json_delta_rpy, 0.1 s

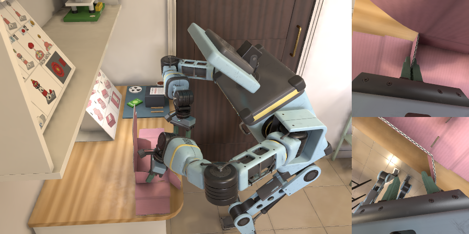R 382 -86 54, 7 16 -98, 63 -78 -8, 56. L 564 98 27, 42 -4 -91, -16 -99 -2, 3. Base. Camera 631 908 915, -18 -79 -58, -98 22 0

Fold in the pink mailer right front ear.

{"right": {"position": {"x": 9.1, "y": -9.6, "z": 1.0}, "rotation": {"roll": -0.6, "pitch": -0.2, "yaw": 2.6}}}
